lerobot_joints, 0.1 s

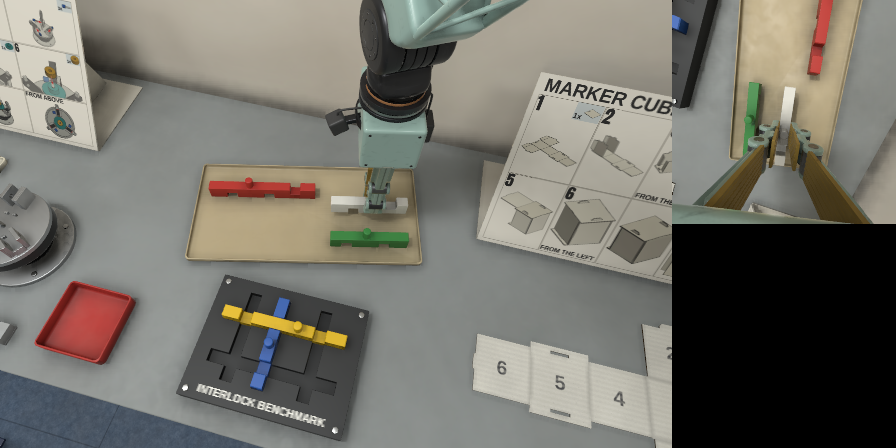R joints -11 51 92 0 37 -73, 870 156 61, 1 0 -100, 99 -11 1, 17. Torso joints 147. Base. Camera 469 284 688, 49 -8 -87, -10 -99 3
{"j1.pos": -10.6, "j2.pos": 51.1, "j3.pos": 92.0, "j4.pos": -0.3, "j5.pos": 36.6, "j6.pos": -72.7, "grip.pos": 9, "t1.pos": 147.0, "forward.pos": 0.0, "left.pos": 0.0, "turn_left.pos": 0.0}

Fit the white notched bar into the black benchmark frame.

{"j1.pos": -10.7, "j2.pos": 48.4, "j3.pos": 92.6, "j4.pos": 0.2, "j5.pos": 39.0, "j6.pos": -70.5, "grip.pos": 0, "t1.pos": 147.2, "forward.pos": 0.0, "left.pos": 0.0, "turn_left.pos": 0.0}
